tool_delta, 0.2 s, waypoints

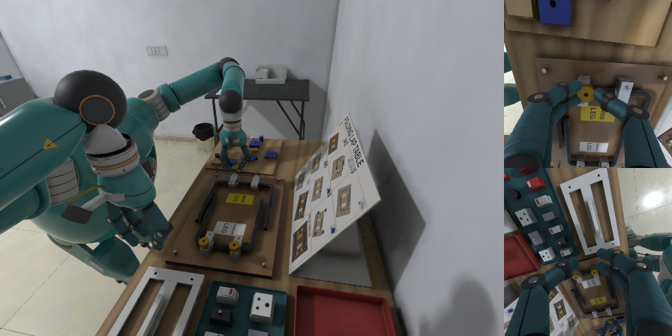R -190 325 288, 0 100 0, -90 0 43, 26, tips 0 -22 145, 12 21 147, -12 20 147. L -75 480 743, 0 100 1, 98 1 -17, 15, tips 0 16 145, 12 -16 146, -12 -16 146. Base. Camera 563, -2 55 83, 100 4 0

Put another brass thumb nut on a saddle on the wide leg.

R500500500500500500499t500500500i500500500m500500500 L499496509500500500485t500478489i500518493m500517493 B500500500
